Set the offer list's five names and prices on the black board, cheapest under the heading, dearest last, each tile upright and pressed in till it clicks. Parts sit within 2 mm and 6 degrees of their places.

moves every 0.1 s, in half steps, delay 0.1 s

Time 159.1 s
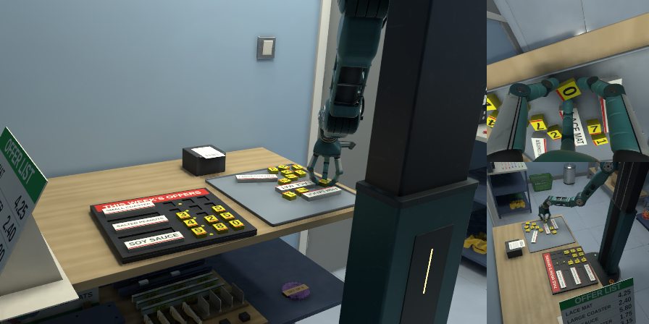C519 R579645636500600500477500403031t500477653i521512653m478513653e569570555

Rt500509495i487493493m514492493
Rt500511496
R500496500
R500490500
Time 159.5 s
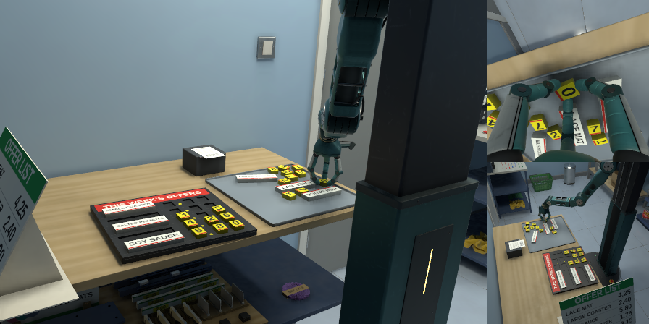C519 R579645636500600500477500403029t500477652i519511651m480512652e569570555

R500482500m513492494
R500474500m513492494
R493470502499504504500
R480472501496508509500
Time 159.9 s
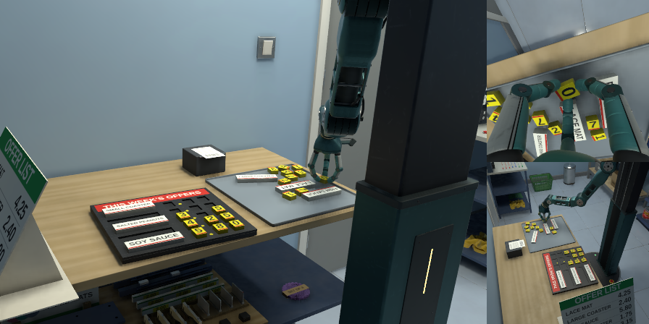C519 R579640636500600500476500403029t500477652i519511651m480512652e569571554

R460476504498516516500
R438478506497524525500
R415480504493534536500
R394478502491542546500
